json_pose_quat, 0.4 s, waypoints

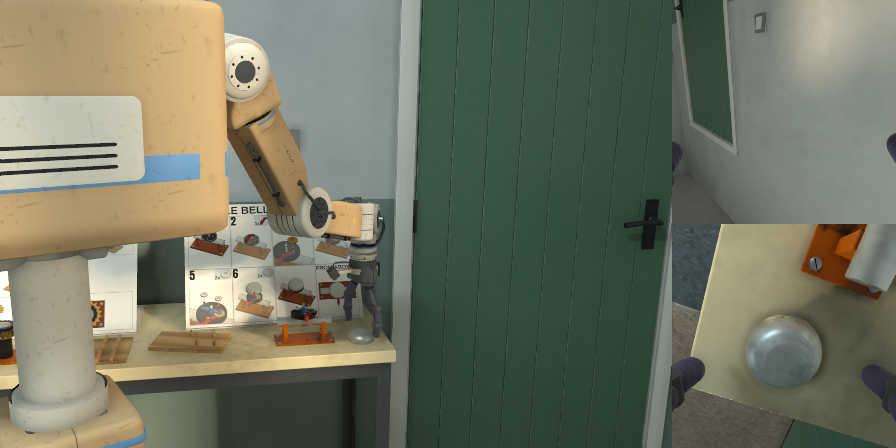R 192 -665 42, 0 0 -100, 99 -11 0, 101, tips 0 -59 146, 0 58 147. L 347 254 617, 32 -94 -7, 94 32 -4, 126, tips 0 75 146, 0 -74 147. Base. Camera -893 153 553, 81 -55 -21, -57 -82 1
{"right": {"position": [0.192, -0.665, 0.042], "rotation": [0.000, 0.744, 0.668, -0.001], "gripper": 0.101, "thumb": [0.000, -0.059, 0.146], "index": [0.000, 0.058, 0.147]}, "left": {"position": [0.347, 0.254, 0.617], "rotation": [0.547, 0.414, 0.603, -0.408], "gripper": 0.126, "thumb": [0.000, 0.075, 0.146], "index": [0.000, -0.074, 0.147]}, "base": [0.000, 0.000, 0.000]}

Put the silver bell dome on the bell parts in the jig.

{"right": {"position": [0.192, -0.664, 0.030], "rotation": [0.001, 0.744, 0.668, -0.001], "gripper": 0.076, "thumb": [0.000, -0.049, 0.146], "index": [0.000, 0.043, 0.147]}, "left": {"position": [0.348, 0.254, 0.617], "rotation": [0.547, 0.414, 0.603, -0.407]}}
